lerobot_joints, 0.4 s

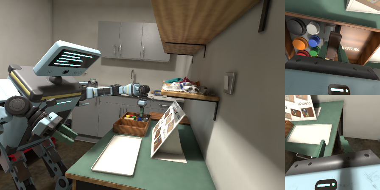R joints 83 66 -33 135 -113 64 28, 514 -224 983, 69 46 -56, 55 -83 0, 48. L joints 129 74 -86 89 -88 100 25, 498 508 907, -1 0 -100, 16 -99 0, 31. Torso joints 314. Base. Camera 959 -644 1259, -37 92 -15, 92 39 9
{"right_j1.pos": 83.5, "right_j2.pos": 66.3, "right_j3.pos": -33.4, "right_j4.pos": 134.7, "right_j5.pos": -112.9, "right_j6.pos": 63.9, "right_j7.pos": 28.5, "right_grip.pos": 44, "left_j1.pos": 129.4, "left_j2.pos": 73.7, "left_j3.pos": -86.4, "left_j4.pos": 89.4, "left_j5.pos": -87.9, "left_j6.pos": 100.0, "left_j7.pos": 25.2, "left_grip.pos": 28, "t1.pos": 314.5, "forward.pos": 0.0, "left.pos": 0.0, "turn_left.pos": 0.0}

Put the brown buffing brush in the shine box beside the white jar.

{"right_j1.pos": 83.4, "right_j2.pos": 66.3, "right_j3.pos": -33.4, "right_j4.pos": 134.7, "right_j5.pos": -113.0, "right_j6.pos": 63.9, "right_j7.pos": 28.5, "right_grip.pos": 44, "left_j1.pos": 127.7, "left_j2.pos": 75.5, "left_j3.pos": -90.8, "left_j4.pos": 88.1, "left_j5.pos": -88.7, "left_j6.pos": 94.0, "left_j7.pos": 25.5, "left_grip.pos": 0, "t1.pos": 314.6, "forward.pos": 0.0, "left.pos": 0.0, "turn_left.pos": 0.0}
